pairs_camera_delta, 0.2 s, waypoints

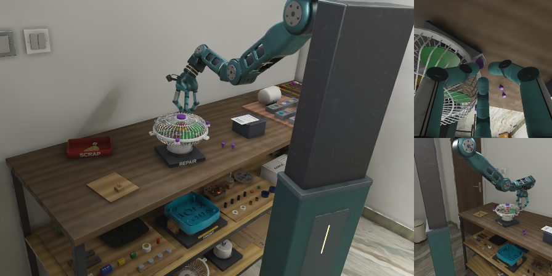R -90 -120 1491, -8 89 44, 86 -16 48, 16, tips 0 -16 151, 15 9 151, -14 8 151. Base. Camera 1530, 7 -90 -44

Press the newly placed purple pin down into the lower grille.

position x=+6 y=+2 z=+6 rotation rx=-0.2 ry=+0.1 rz=+0.1 grip=+4 thumb thumb_x=+0 thumb_y=-3 thumb_z=+1 index index_x=+1 index_y=+0 index_z=+1 middle middle_x=-2 middle_y=+1 middle_z=+1 | base forward=+0 left=+0 turn_left=+0.0
